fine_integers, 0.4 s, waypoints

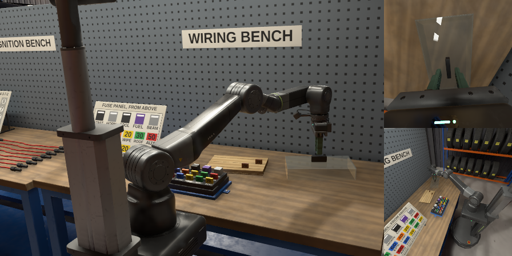R 757 -346 103, 0 0 -100, 94 33 0, 33. Base. Camera -820 -650 659, 84 47 -27, 47 -88 -6
75718,-34618,10265,18134,25641,-75,3311,0,0,0

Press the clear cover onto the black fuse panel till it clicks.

75738,-34724,8658,18135,25642,-75,3311,-13,19,0
